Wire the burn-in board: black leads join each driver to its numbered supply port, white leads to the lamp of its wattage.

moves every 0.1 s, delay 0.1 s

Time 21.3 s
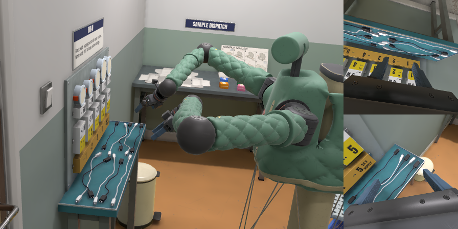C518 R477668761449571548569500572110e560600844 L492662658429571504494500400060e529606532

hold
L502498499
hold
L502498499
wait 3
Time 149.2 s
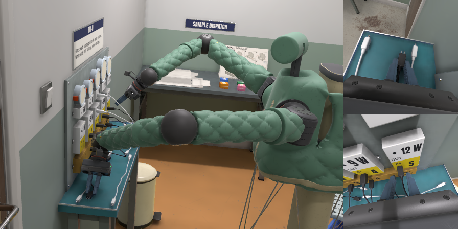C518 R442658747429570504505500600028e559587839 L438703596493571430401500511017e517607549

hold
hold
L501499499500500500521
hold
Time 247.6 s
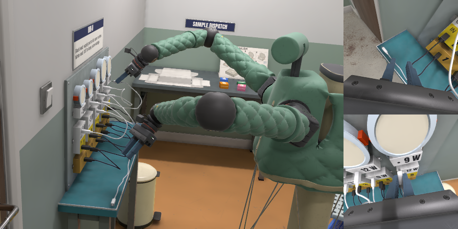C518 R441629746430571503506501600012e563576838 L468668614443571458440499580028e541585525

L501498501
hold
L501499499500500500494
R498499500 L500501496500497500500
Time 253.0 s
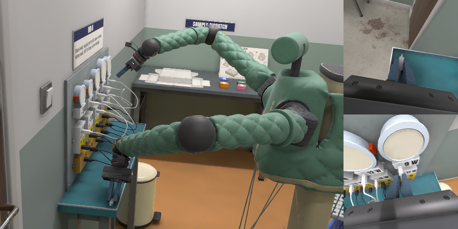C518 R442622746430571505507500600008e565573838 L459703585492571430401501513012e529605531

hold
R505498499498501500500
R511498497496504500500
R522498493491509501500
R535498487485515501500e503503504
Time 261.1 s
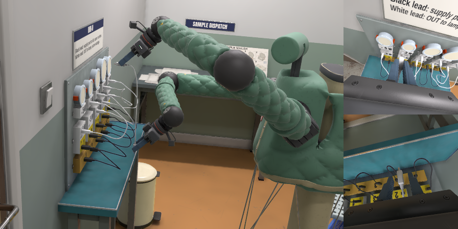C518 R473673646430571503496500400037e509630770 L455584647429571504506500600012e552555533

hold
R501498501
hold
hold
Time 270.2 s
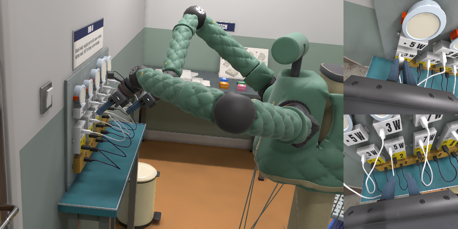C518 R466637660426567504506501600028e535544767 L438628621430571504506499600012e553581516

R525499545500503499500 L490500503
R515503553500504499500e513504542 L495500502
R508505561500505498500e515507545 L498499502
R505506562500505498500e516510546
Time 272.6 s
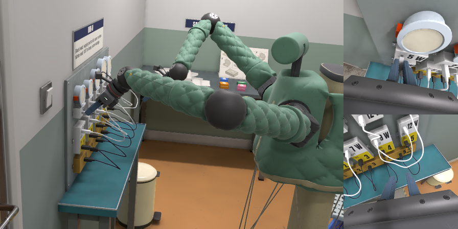C518 R478643724431571517523500597028e560556823 L428629622429571505507499600012e547581521

L489498502
L489498501e490499510
L491498501
L495498500
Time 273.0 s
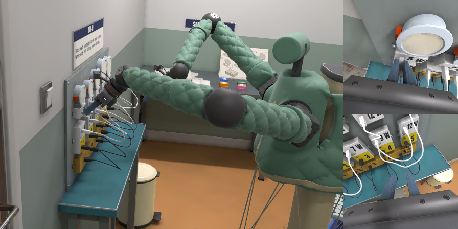C518 R478642724431571517523500597028e560556823 L427629622431572505506499600012e545581523

L499498500
L502498500
L503498501
hold
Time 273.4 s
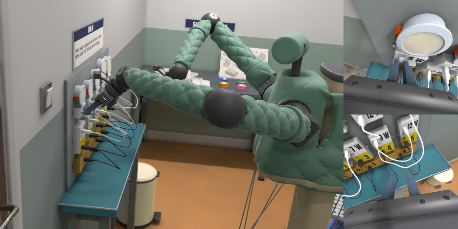C518 R477643724432571517523500597028e560556823 L427629622429571505507500600012e546581522

hold
L502498502500500500516
hold
hold
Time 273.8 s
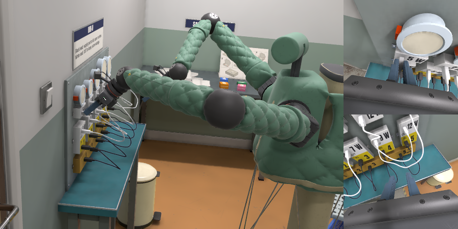C518 R478643724431571517523500597028e560556823 L427629622429570505506500600016e546581522

hold
hold
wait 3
L503497500
L505494500
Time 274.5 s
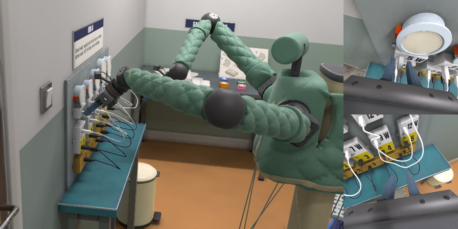C518 R478643724431571517523500597028e560556823 L427629622429570505506499600028e546581522

L511490500
L518486500
L528483499
L539480498e516495489
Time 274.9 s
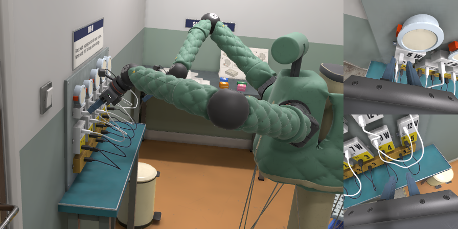C518 R478643724431571517523500597028e560556823 L432625622429570505506500600028e549580520

L550479497e522495485
L558480496e526497482
L562483494e528502480
L563484491e531505478
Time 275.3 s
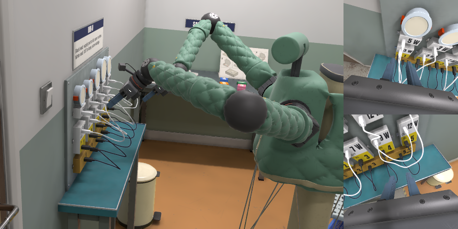C518 R478643724431571517523500597028e560556823 L452618620429570505506500600028e559578512

L558487486e532509478
L552489481e533513477
L540491477e531515479
L530492475
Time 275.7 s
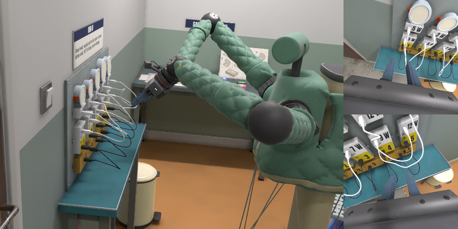C518 R478643724431571517523500597028e560556823 L475613613429570505506500600028e574582502

L519495478
L510496485
L505497492
L503498497
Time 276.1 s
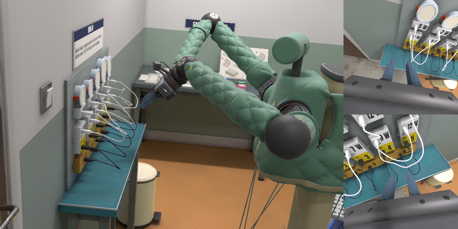C518 R478643724431571517523500597028e560556823 L481611604429570505506499600028e584588495

hold
hold
L501498501
hold
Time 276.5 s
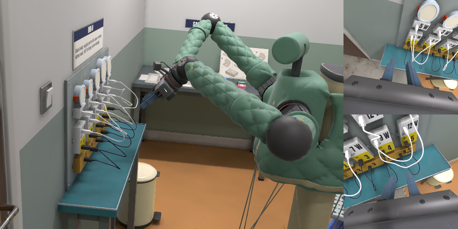C518 R478643724431571517523500597028e560556823 L482611604429570505506499600028e585589494

hold
hold
hold
hold
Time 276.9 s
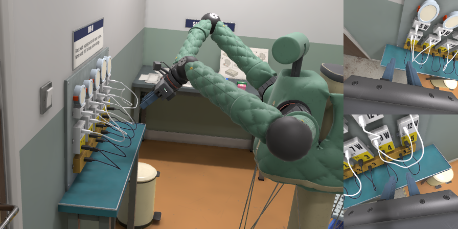C518 R478643724431571517523500597028e560556823 L481611604429570505506499600028e585589494

done
